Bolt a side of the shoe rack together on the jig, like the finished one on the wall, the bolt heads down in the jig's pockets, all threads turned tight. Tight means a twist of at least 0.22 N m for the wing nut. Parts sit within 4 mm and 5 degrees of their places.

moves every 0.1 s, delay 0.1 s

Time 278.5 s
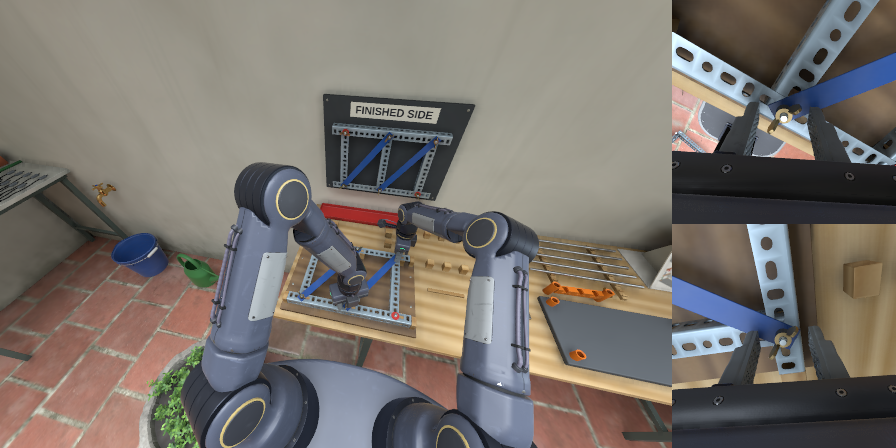C547 R559683378500600500528500596046e575581314 L508683327500600500597500526046e475554315

R499499499500438500500 L499499499500439500500
R499500499500439500500 L499500499500439500500
R499500499500440500460 L499500499500440500460e515499489
R500500499500439500460 L500499499500440500460
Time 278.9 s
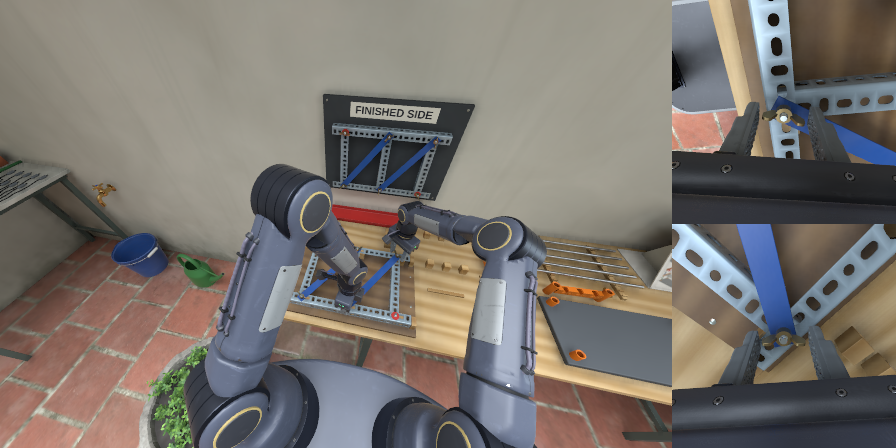C547 R559683378500600500433500574046e580584313 L507683327500600500529500596046e483552308

R500499499500443500460 L500499499500444500460
R500499499500464500500 L500499499501464500500e516500488
R499499499500487500469 L499500499501487500460
L499500499
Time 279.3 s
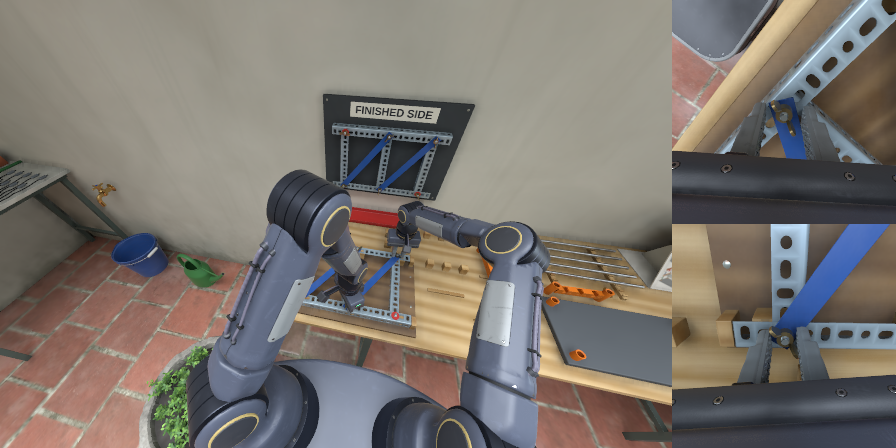C547 R559683378500600500400500508017e584587313 L508683327500600500455500590026e490551303

R500499499500500500500
hold
hold
hold
hold
